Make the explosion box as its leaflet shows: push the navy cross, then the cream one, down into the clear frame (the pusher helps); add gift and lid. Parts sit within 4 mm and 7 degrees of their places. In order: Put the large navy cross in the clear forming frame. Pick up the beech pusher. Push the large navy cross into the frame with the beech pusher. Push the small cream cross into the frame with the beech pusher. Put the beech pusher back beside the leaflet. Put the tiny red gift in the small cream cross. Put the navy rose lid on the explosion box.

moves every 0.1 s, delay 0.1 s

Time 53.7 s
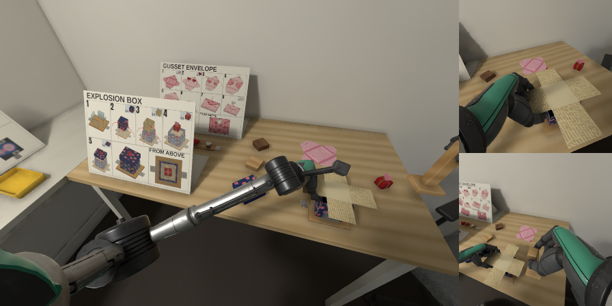C542 R607561318441580512523503597009t515528624i516560626m506545563r490543556l478541551e625539206 L556609331551586493476506403030t515485624i515422625m506456573r490459564l479461559e447591284

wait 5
Lt501500500i500501500
Lt500501500i500499500
Lt500502500i500498500
Lt500503500i500497500
Lt500503500i500497500
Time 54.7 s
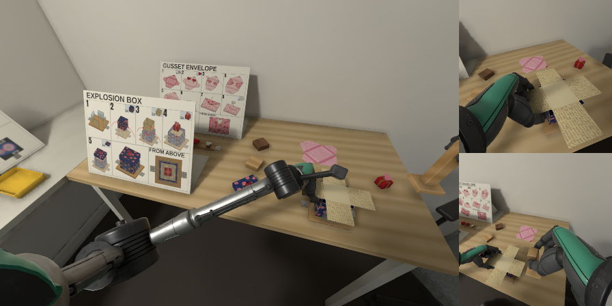C542 R607561318441580512523503597009t515528624i516560626m506545563r490543556l478541551e625539206 L556611331551586493476506403032t515486624i515421625m506456573r490459564l479461559e447591283

Lt500508500i500492500r500500501
Lt500513500i500487500m500500501l500500501
Lt500512500i500488500
Lr500500501
hold
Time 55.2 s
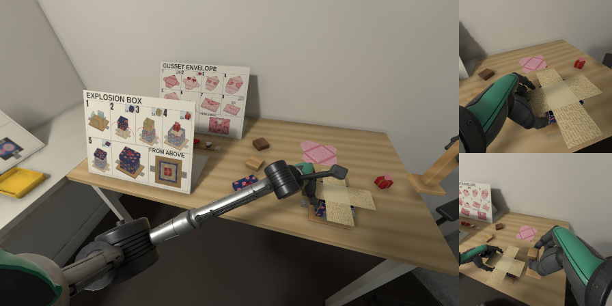C542 R607561318441580512523503597009t515528624i516560626m506545563r490543556l478541551e625539206 L556611331551586493476506403052t515499624i515407625m506456574r490459565l479461559e447591283

hold
hold
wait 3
R495502501500501500500
R486506504
R475510507
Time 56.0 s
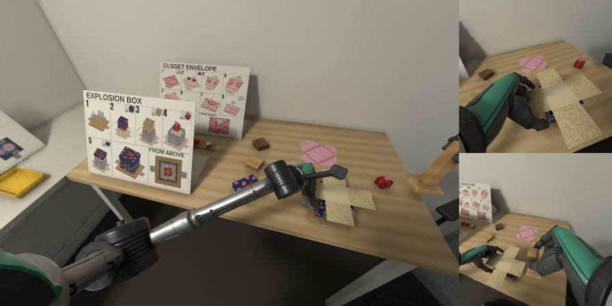C542 R606562319441580512524503597009t515528624i516560626m506545563r490543556l478541551e625538206 L556611331551586493476506403056t515502624i515405625m506456574r490459566l479461560e447591283

R465514509500501500500
R458518511e499513511 L500494500
R453520513500501500500e498518516 L500484500
R453520513500502500500 L495474500
R456519512 L486470500500499500500
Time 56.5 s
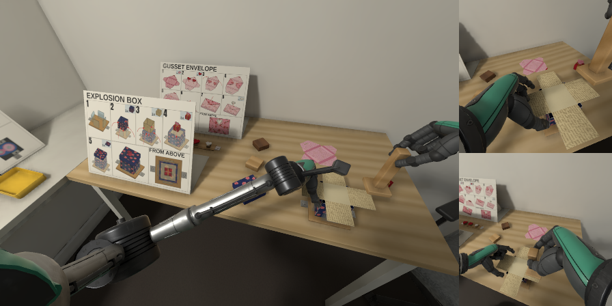C542 R585571324441580513525503597009t515528624i516560626m506545563r490543556l478541551e625545211 L556607331551586493477506403056t515502624i515405625m506456574r490459566l479461560e447590284

R463515510 L471476501500498500500
R472511507500501500500 L454488502500498500500
R482506504 L442498503500497500500e448499492
L438500503500497500500
R499500500 L438500502500497500500
